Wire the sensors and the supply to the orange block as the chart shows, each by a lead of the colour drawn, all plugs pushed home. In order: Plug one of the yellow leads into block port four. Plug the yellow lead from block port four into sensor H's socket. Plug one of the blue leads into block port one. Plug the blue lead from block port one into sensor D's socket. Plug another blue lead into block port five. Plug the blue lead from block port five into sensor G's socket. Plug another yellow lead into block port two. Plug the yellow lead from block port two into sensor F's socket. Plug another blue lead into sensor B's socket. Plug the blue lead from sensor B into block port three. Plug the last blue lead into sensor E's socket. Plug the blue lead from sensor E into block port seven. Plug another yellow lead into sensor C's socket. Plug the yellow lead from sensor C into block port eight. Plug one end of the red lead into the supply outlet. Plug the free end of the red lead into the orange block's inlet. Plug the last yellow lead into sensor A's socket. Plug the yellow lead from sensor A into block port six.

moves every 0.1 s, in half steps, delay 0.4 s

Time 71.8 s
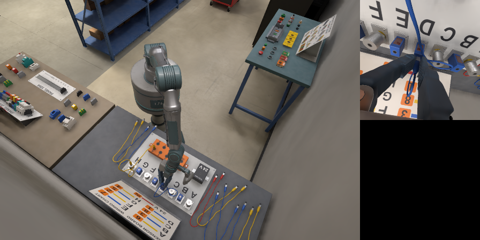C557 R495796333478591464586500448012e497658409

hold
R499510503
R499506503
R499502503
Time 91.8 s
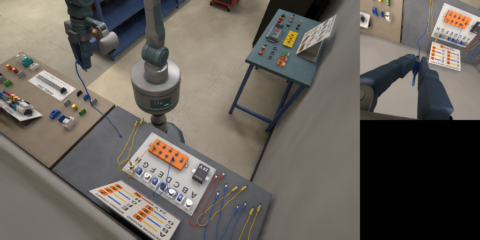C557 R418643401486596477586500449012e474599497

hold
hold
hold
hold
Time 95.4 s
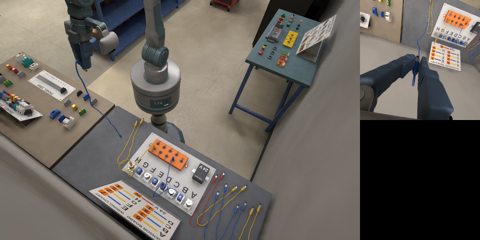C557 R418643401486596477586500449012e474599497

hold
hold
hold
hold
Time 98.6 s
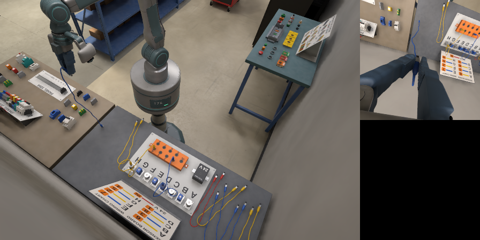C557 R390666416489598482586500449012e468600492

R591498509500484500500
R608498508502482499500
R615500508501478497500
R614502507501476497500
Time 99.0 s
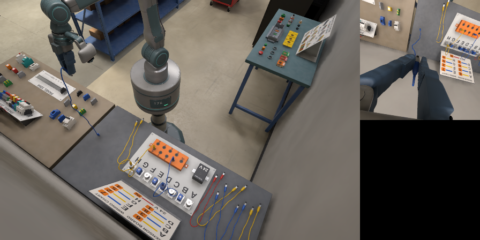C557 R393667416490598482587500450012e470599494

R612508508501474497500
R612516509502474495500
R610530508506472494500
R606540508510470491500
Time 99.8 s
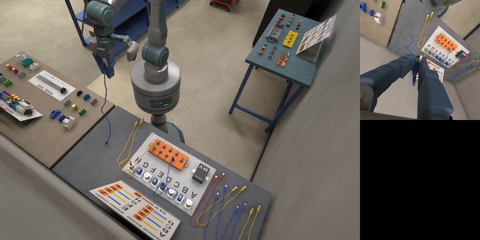C557 R438672419497599484598500481012e482601514

R574586501506494484500
R568588494492510480500
R565588482485518479500
R564586471484520482500
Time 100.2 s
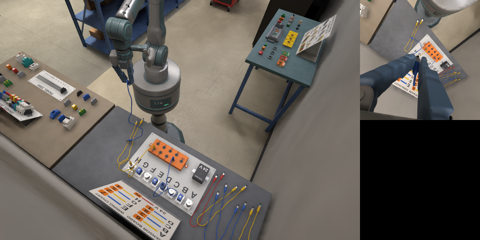C557 R456685420504600496600496500012e478600511

R564584461486520484500
R564582457487520485500
R563582457489520487500
R562582458491520491500
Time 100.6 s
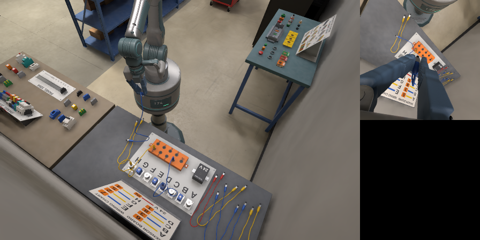C557 R470703418516598491598484494012e476600506

R561582458491520493500
R560582458491520495500
R559582458492518500500
R558582458493518504500
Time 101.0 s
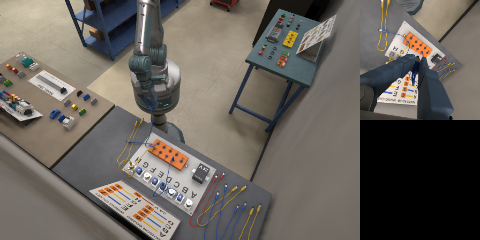C557 R483721409522596482595474482012e474599492

R559582457491518506500
R559582459490516507500
R551578464489514510500
R544572469489514510500
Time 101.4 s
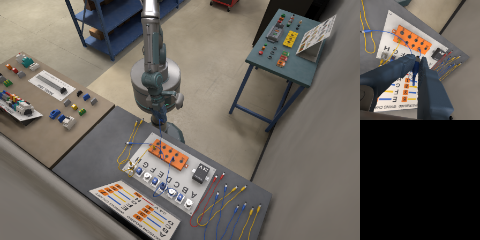C557 R496738400520595475592473471012e478603472

R539568469490514513500
R534574473489514515500
R529584476489516518500
R524588480488516521500
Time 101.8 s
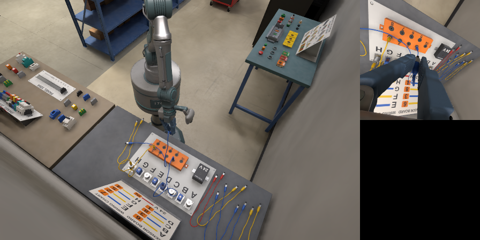C557 R506756392510594467590477463012e489611453

R517590485487514523500
R510592490488512520500
R504586495491508517500
R499570498497504511500
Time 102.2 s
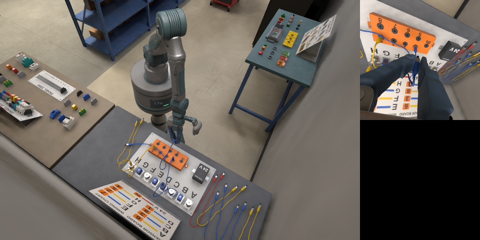C557 R513772386496592460588484455012e505625438

R498546501
R497520502503500501500
hold
hold
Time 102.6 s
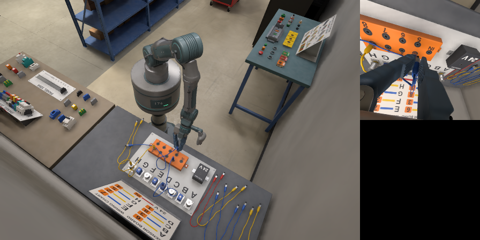C557 R515790384480587456586494449012e519641429

hold
hold
hold
R495498499
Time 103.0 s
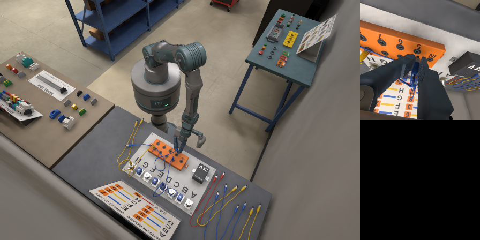C557 R515794384479588457586495449012e519644427

hold
hold
hold
R495508503497500502500
R494518506494500506500
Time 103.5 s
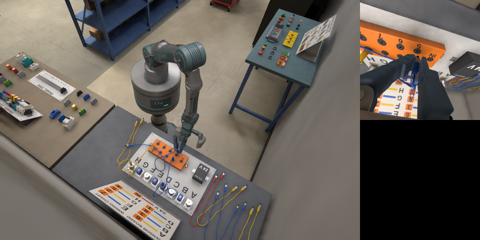C557 R515794384479588457586495449012e519644427

R496520505
R498514504
R497508502
R497506502
R498506501
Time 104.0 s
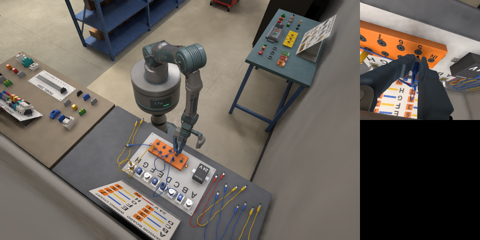C557 R514797384477586455586496449012e522648426

R498506501
hold
R498502501500500500500
hold
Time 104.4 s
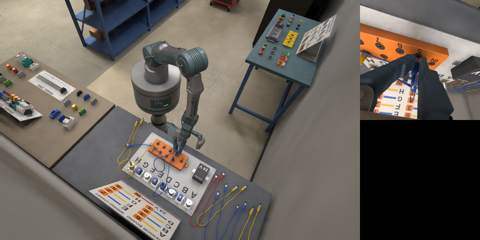C557 R514799384477586455586496449012e522649425

hold
R498506501
R498510501
R498514501
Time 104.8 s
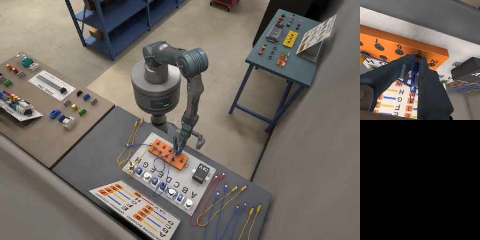C557 R514800384476586455586497449012e523650425

R498516501
R498518501
R498520501
hold
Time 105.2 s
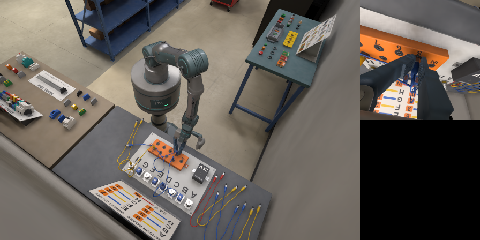C557 R514800384476586454586497449012e523651424

hold
R497508502
R497504502
R497500502
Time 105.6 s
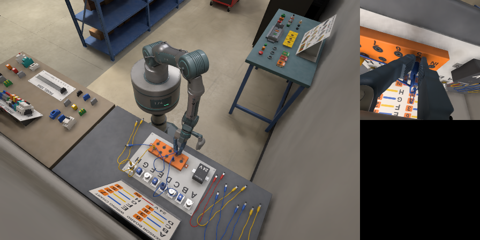C557 R514802384476585454586497449012e524652424

R497498502
hold
hold
R498498501500500500510
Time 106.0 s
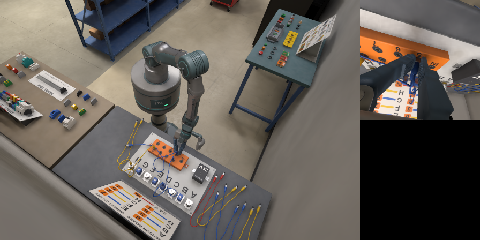C557 R514802384476586454586497449012e523652424

hold
hold
R497498502
R498496501
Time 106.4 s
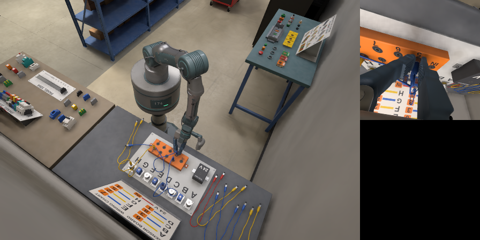C557 R514802384476586455586497449012e523652424

R501494502
R507484508497498499500
R512468516497496499500
R510448524501490497500
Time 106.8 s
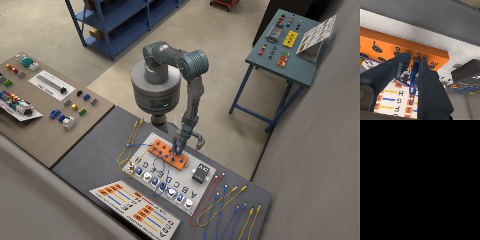C557 R514802384476586455586497449022e523651424

R503430528505486492500
R487422526509480488516
R469422519513476486500
R450428516518474487500
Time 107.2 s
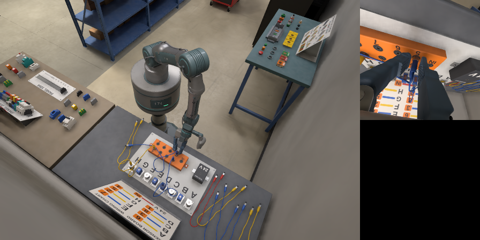C557 R516797386478586453587496451022e523646428

R433436516521474489500
R420448520523474493500
R409462523523474499500
R420478520519478501500
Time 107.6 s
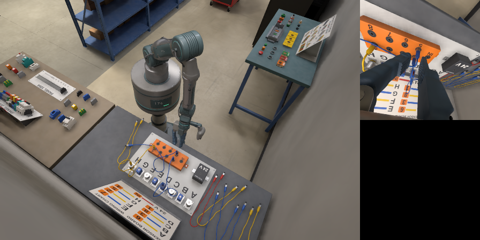C557 R513782390492590457593492464034e507628435

R448490514513486501500
R473498509509492503500
R481502509507496503500
R481502507504496501500
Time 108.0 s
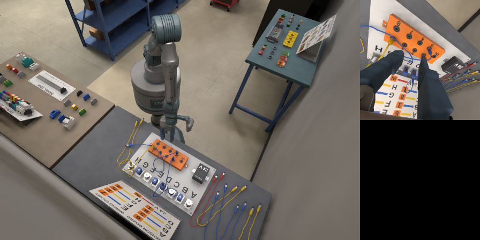C557 R497772394502596471598492481038e488619440

R479500507504494501500
R483500506504494501500
R481500508504496502500
R479500508504496504500
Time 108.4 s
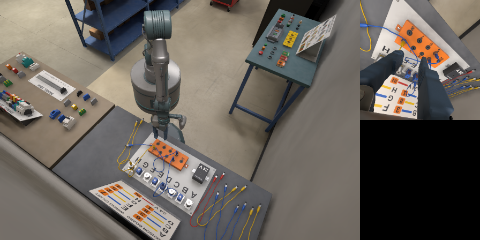C557 R491771395503597477599494486038e484618440

R479498508504494504500
R477498508507492505500
R459498513511486509500
R439500518517480513500
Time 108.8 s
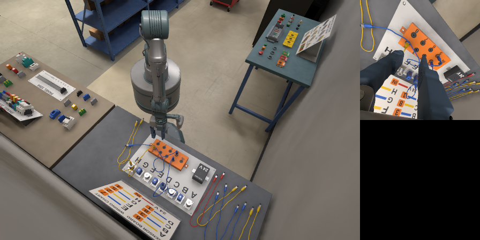C557 R488771396503598480599495490038e482618440

R429498519518476513500
R430498516520474516500
R435498515519474517500
R439498515518474520500
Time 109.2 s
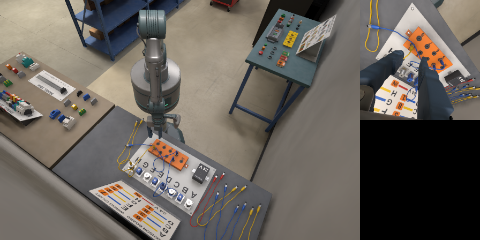C557 R481771398500599486600500498038e478618440

R442496515518474520500
R445496515517474521500
R446496515518476520500
R447498514518476521500
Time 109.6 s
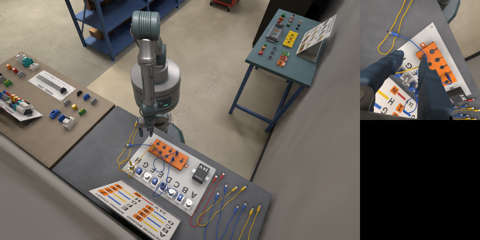C557 R467772401491600499598509517038e473619438

R449496513517476521500
R450498512518476522500
R451498512518476521500
R453500512517476522500
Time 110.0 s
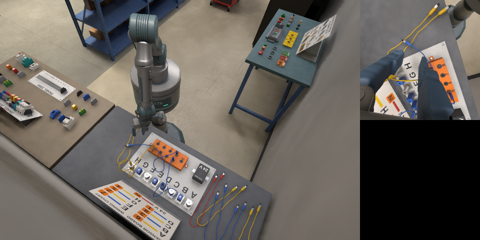C557 R455771404478597509592518536038e472621435

R454502511519476521500
R457504511519476522500
R467504508516480517500
R477504508511486513500
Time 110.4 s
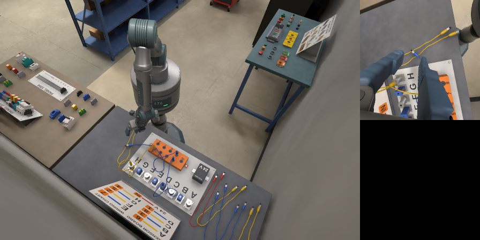C557 R445771406462591515581525554038e471625431

R488502505
hold
R501496503499500502500
hold
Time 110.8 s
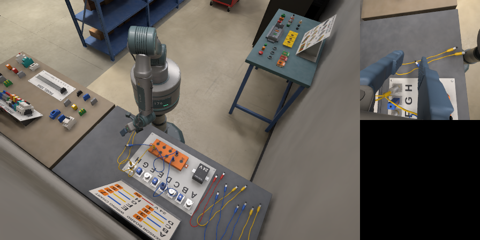C557 R436772407449584519568526568038e471629427

hold
hold
hold
R502498504
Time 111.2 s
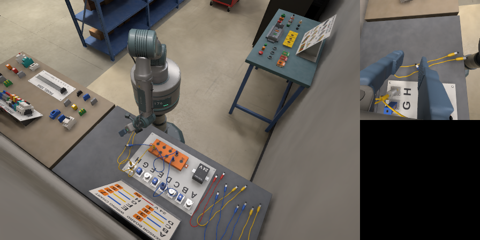C557 R435773407446582519566527570038e472630426

R504498505
R504498505
hold
hold
R512514503504494500500
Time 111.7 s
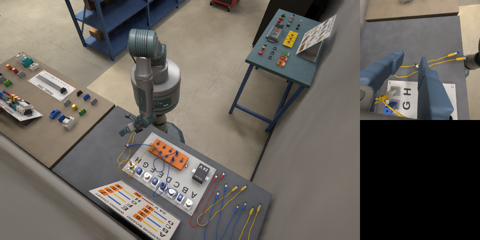C557 R435773408446582519566527570038e472630426

R521528503510488503500
R520530502514480511500
R511522502515474517500
R505518503515472520500
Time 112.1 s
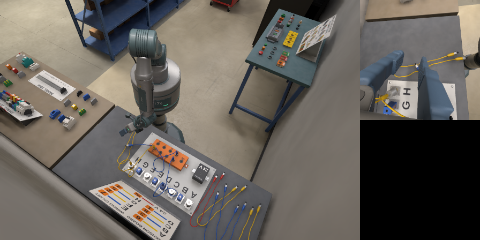C557 R436774408446582519565527571038e472630425

R502518504516470519500
R500518503515470520500
R500518500515470519500
R500518500514470520500
